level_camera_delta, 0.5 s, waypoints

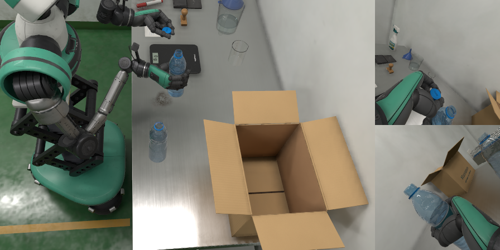R 90 956 823, 90 6 43, 43 -3 -90, 15, tips 15 29 121, 22 62 122, 4 56 120, -12 63 120, -27 80 108. L 22 822 863, 77 41 -49, -54 0 -84, 2, tips 18 -35 122, 17 -57 123, 6 -47 62, -10 -43 55, -22 -42 51. Camera 1126, 9 85 52, 99 -10 0

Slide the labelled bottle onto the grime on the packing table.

R484497559500468500485t503544478i498480493m500501500r500497499l501492501 L500500500500500500498t502463479i506531482m500501501r499500500l500500500
